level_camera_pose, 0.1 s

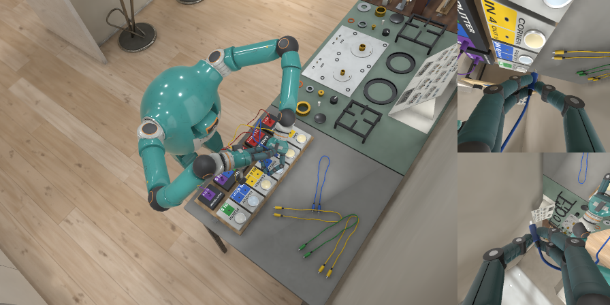R 4 1003 539, 86 37 35, -51 71 49, 2, tips 0 -9 144, 12 12 147, -12 9 146. L -6 1333 627, -35 65 -67, 92 9 -38, 3, tips 0 9 145, 12 -9 146, -12 -12 146. Base. Camera 1475, -12 87 48, 99 13 0
R501751385586537535449571549002t500500500i500500500m500500500 L498833407465565433592509462003t500500500i500500500m500500500 B500500500

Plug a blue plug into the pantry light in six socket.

R493765384576546546435556552000t500515492i500486494m500490496 L491832409457566438587511452000t500485492i500511496m500513495
